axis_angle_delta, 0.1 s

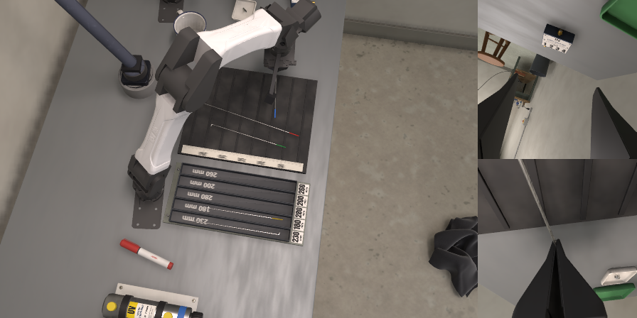R 367 28 37, -1 40 -92, -100 2 1, 0. L 301 296 123, 72 -2 -70, -12 98 -15, 75. Camera 303 -595 1032, -2 35 -94, 100 4 -1

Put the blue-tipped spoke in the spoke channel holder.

right position: -0.8 -3.4 2.6; rotation: 0.08 -0.09 -0.99 13.4; gripper: 0.0
